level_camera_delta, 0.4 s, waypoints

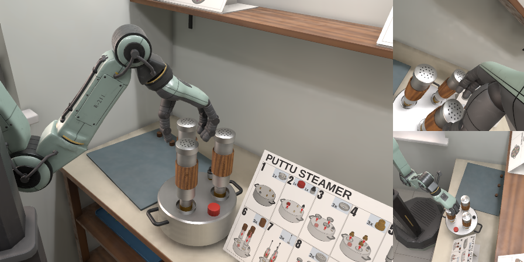R -14 415 728, 1 100 0, 92 -1 39, 68, tips 21 13 148, 27 101 150, 5 99 150, -16 95 146. Base. Camera 752, 2 49 87, 100 -3 0

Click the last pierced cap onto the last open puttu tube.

R460490580501483499519t499490500i500509500m500510499r500513500 B500500499
